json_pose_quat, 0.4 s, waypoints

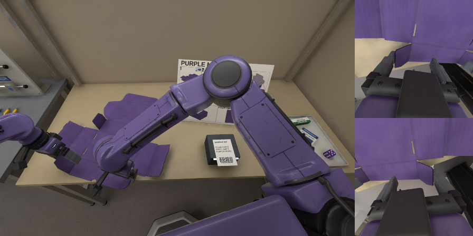R 360 133 64, 11 17 -98, -50 -84 -20, 94. L 482 336 65, -10 -18 -98, -49 -85 20, 94. Base. Head -16 52. Camera 122 -21 643, 59 -17 -79, -27 -96 0
{"right": {"position": [0.360, 0.133, 0.064], "rotation": [0.096, -0.960, 0.261, -0.029], "gripper": 0.094}, "left": {"position": [0.482, 0.336, 0.065], "rotation": [0.098, 0.961, -0.259, -0.023], "gripper": 0.094}, "base": [0.000, 0.000, 0.000], "head": [-0.278, 0.908]}

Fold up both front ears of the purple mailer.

{"right": {"position": [0.371, 0.150, 0.077], "rotation": [0.102, -0.959, 0.262, -0.025], "gripper": 0.054}, "left": {"position": [0.473, 0.319, 0.078], "rotation": [0.104, 0.960, -0.258, -0.027], "gripper": 0.045}, "head": [-0.275, 0.906]}
